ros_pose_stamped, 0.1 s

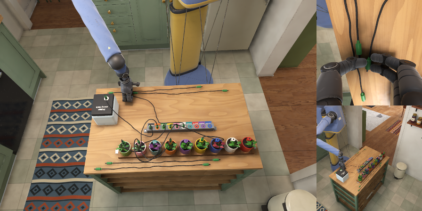R 437 -714 886, -1 1 -100, 88 -48 -1, 7, tips 0 -17 158, 15 13 160, -15 13 160. Base. Camera 1235 -768 2071, -48 15 -87, 37 93 -4
pose: {position: {x: 0.4366, y: -0.7145, z: 0.8857}, orientation: {x: -0.860, y: -0.510, z: 0.001, w: 0.005}}
gripper: {position: 0.0075}
thumb: {thumb_x: 0.0000, thumb_y: -0.0172, thumb_z: 0.1583}
index: {index_x: 0.0152, index_y: 0.0127, index_z: 0.1600}
middle: {middle_x: -0.0152, middle_y: 0.0129, middle_z: 0.1603}
base: {forward: 0.0000, left: 0.0000, turn_left: 0.000}

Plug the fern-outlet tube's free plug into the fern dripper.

pose: {position: {x: 0.4368, y: -0.7145, z: 0.8855}, orientation: {x: -0.860, y: -0.510, z: 0.001, w: 0.005}}
gripper: {position: 0.0034}
thumb: {thumb_x: 0.0000, thumb_y: -0.0182, thumb_z: 0.1583}
index: {index_x: 0.0152, index_y: 0.0077, index_z: 0.1600}
middle: {middle_x: -0.0152, middle_y: 0.0129, middle_z: 0.1593}
